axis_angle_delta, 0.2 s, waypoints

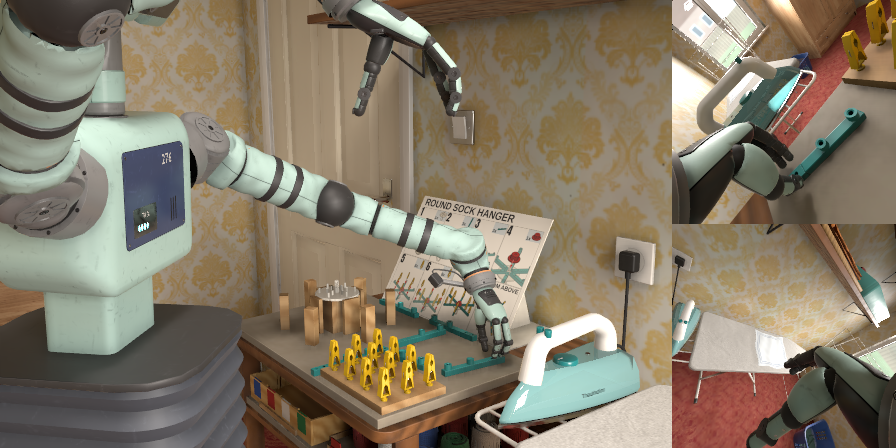R 453 -147 538, 0 0 -100, 100 0 0, 81, tips 13 -10 103, 18 89 104, 3 90 105. L 558 386 51, 0 0 -100, -61 79 0, 20, tips 13 -23 104, 18 -56 106, 4 -56 105. Base. Camera 534 -905 567, -20 96 -20, 98 20 -3

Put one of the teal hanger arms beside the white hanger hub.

right position: 0.0 0.0 0.0
left position: -0.1 -0.1 -1.3; gripper: 2.0; thumb: 0.0 0.0 0.0; index: 0.0 0.0 0.0; middle: 0.0 0.0 0.0
